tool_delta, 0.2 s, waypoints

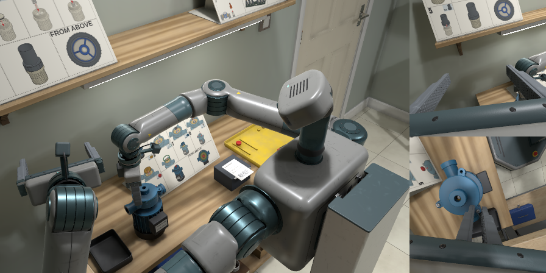R -239 928 866, 1 100 -1, 22 -1 -98, 15. L -342 543 639, -44 28 85, 89 3 45, 128. Base. Camera 1939, -1 61 79, 100 1 0

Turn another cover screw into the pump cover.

R500500500500500486500 L500500500500500500500 B500500500
